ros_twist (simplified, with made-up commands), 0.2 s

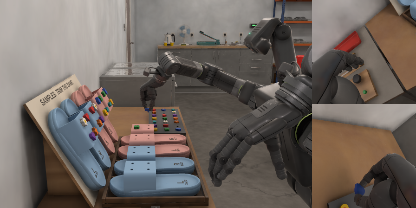R 539 -366 105, 0 0 -100, 69 -72 0, 6, tips 15 31 125, 15 61 126, 7 44 65, -10 42 57, -21 41 52. L 359 418 185, 0 0 -100, -100 0 0, 96, tips 15 12 123, 21 -106 124, 4 -106 125, -13 -107 122, -28 -104 102. Base. Camera 530 909 432, -2 -97 -24, -100 2 0

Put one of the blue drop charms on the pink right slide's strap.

right_twist: {linear: {x: 0.068, y: 0.225, z: 0.019}, angular: {x: -0.01, y: 0.00, z: -0.12}}
right_gripper: {position: 0.000}
right_thumb: {thumb_x: 0.000, thumb_y: 0.000, thumb_z: 0.000}
right_index: {index_x: 0.000, index_y: 0.000, index_z: 0.000}
right_middle: {middle_x: 0.000, middle_y: 0.000, middle_z: 0.000}
right_ring: {ring_x: 0.000, ring_y: 0.000, ring_z: 0.000}
right_little: {little_x: 0.000, little_y: 0.000, little_z: 0.000}
left_twist: {linear: {x: -0.002, y: 0.001, z: 0.000}, angular: {x: 0.00, y: 0.00, z: 0.00}}
left_gripper: {position: 0.096}
left_thumb: {thumb_x: 0.000, thumb_y: 0.000, thumb_z: 0.000}
left_index: {index_x: 0.000, index_y: 0.000, index_z: 0.000}
left_middle: {middle_x: 0.000, middle_y: 0.000, middle_z: 0.000}
left_ring: {ring_x: 0.000, ring_y: 0.000, ring_z: 0.000}
left_little: {little_x: 0.000, little_y: 0.000, little_z: 0.000}
cmd_vel: {linear: {x: 0.000, y: 0.000}, angular: {z: 0.00}}
